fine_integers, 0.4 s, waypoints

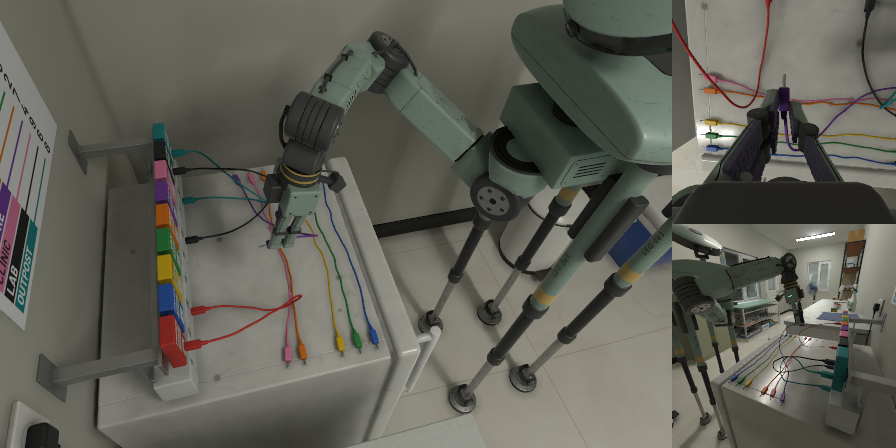R 698 31 160, 25 3 -97, 8 -100 -1, 11. Base. Camera 761 526 821, -20 -59 -78, -96 26 5
69775,3110,16021,-30924,-1256,-3929,1096,0,0,0

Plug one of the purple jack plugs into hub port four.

79173,1628,14175,-31165,-26,-4061,16,-2,-6,-3
